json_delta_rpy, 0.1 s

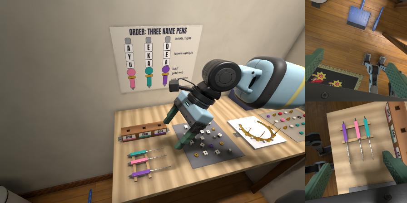R 443 -166 161, 3 49 -87, 100 -7 0, 90. L 489 381 246, 0 0 -100, 0 -100 0, 110. Base. Head -18 36. Camera 222 -27 463, 77 -25 -59, -31 -95 0

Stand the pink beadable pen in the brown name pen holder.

{"right": {"position": {"x": 3.0, "y": 17.9, "z": -8.4}, "grip": 0.46}}
